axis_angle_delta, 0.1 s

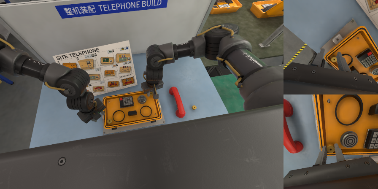R 435 -123 896, 0 0 -100, -20 98 0, 25. L 331 181 932, 0 0 -100, 57 -82 0, 40. Base. Camera 112 -11 1559, 44 -8 -89, -17 -99 0

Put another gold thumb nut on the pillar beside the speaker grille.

right position: -0.1 0.0 -0.1; rotation: 0.04 0.03 1.00 13.0; gripper: 4.0
left position: 0.0 0.0 0.0
base: 0.0 0.0 0.0
